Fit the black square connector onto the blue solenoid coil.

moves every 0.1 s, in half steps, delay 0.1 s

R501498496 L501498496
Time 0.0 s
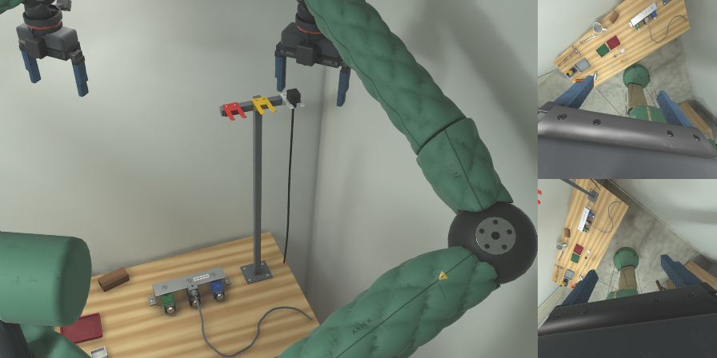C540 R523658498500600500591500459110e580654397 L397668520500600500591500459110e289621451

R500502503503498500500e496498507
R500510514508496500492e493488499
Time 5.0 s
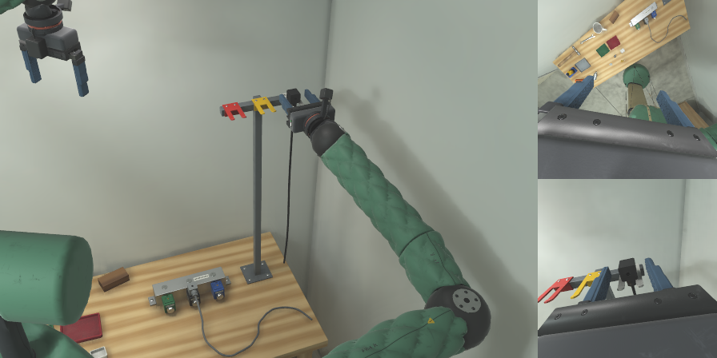C540 R520713589463500593593500537060e589727422 L397669520500600500591500459110e289621451

hold
R501498496501500501460
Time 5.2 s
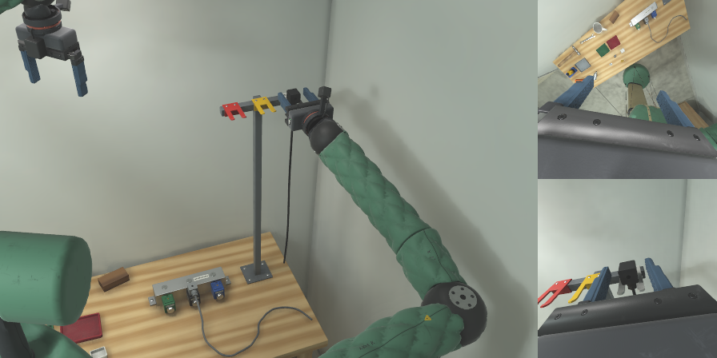C540 R519713591464500593593500536060e588727423 L396669520500600500591500459110e289621451

R500498497501500501460
R499498496500500500460
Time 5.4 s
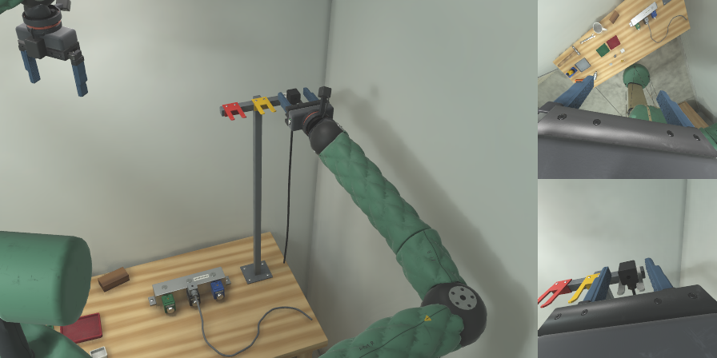C540 R519713591464500593593500536057e588727423 L397669520500600500591500459110e289621451

R499498496500500500465
hold
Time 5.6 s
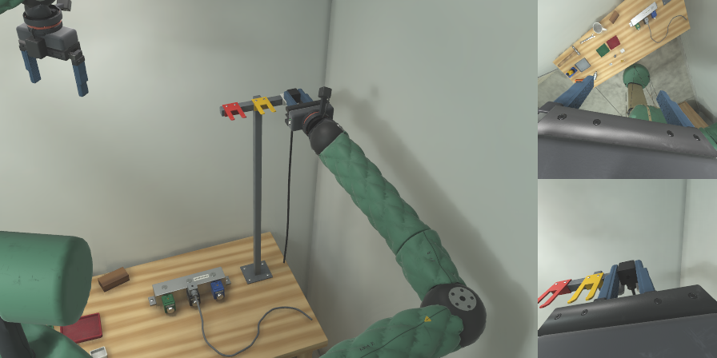C540 R519713591464500593593500536028e588728423 L397669520500600500591500459110e289621451

R499498496
hold
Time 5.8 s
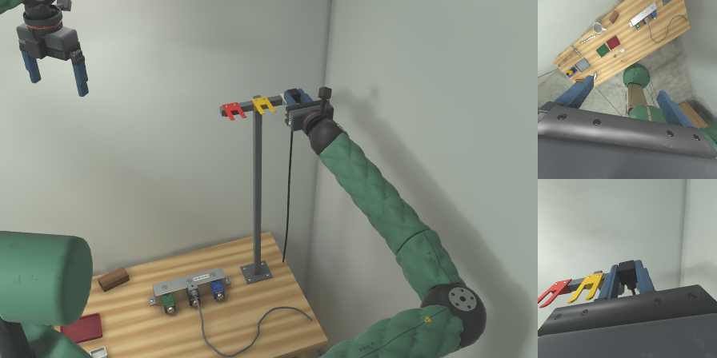C540 R519713591464500593593500536028e588728423 L397669520500600500591500459110e289621451

hold
hold
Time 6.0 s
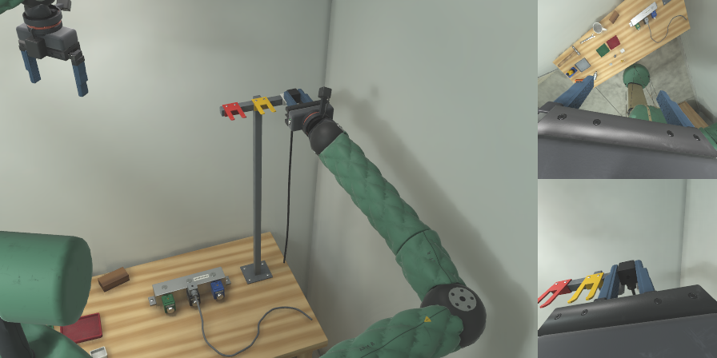C540 R519713591464500593593500536028e588728423 L397669520500600500591500459110e289621451

hold
hold
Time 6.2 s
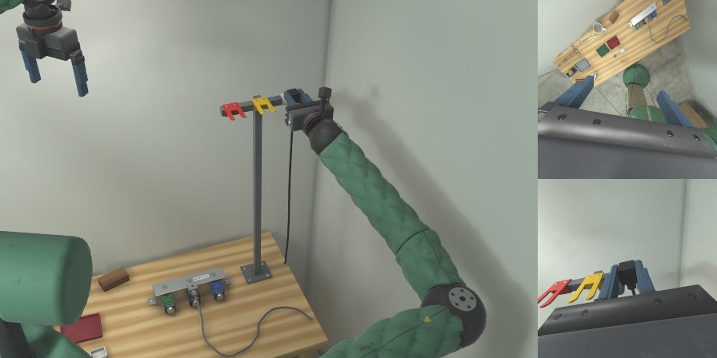C540 R519713591464500593593500536028e588728423 L397669520500600500591500459110e289621451

R500488492
R504478484
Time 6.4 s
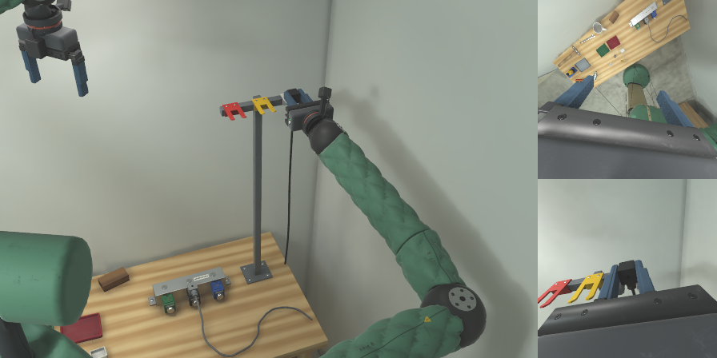C540 R519713591464500593593500536028e588728423 L397669520500600500591500459110e289621451

R513478465
R519488442499500499500
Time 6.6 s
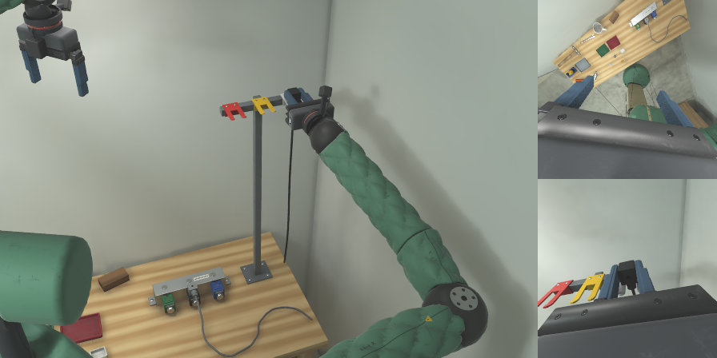C540 R520712590464500593593500536028e589726422 L397669520500600500591500459110e289621451

R521506428494500497500
R517524421487500496500
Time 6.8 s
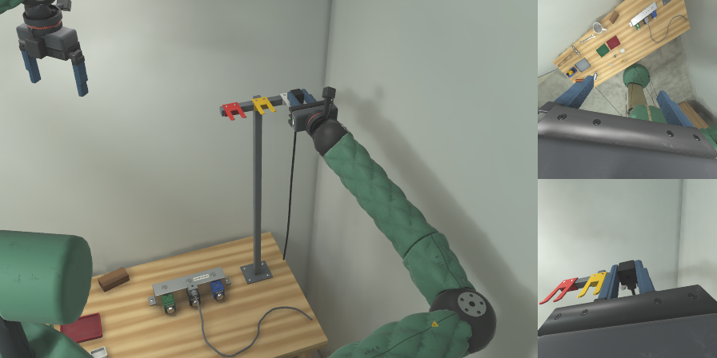C540 R522710584464501593593500536028e592725417 L397669520500600500591500459110e289621451

R504556425479500493500e524438448
R489580432472498489500e513422465
